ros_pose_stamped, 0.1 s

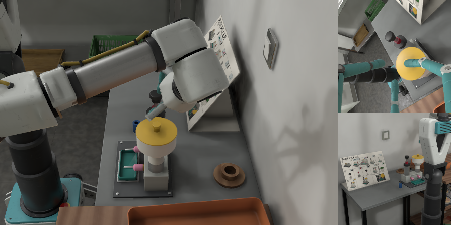R 462 -326 321, -16 68 -72, 20 -69 -70, 42, tips 0 -28 199, 24 14 199, -23 14 199. Camera 397 -1047 897, 9 76 -64, 100 -9 3
pose: {position: {x: 0.4622, y: -0.3262, z: 0.3210}, orientation: {x: -0.919, y: -0.123, z: 0.037, w: 0.374}}
gripper: {position: 0.0419}
thumb: {thumb_x: 0.0000, thumb_y: -0.0276, thumb_z: 0.1992}
index: {index_x: 0.0236, index_y: 0.0139, index_z: 0.1993}
middle: {middle_x: -0.0233, middle_y: 0.0138, middle_z: 0.1992}

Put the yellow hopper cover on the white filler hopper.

finished: true
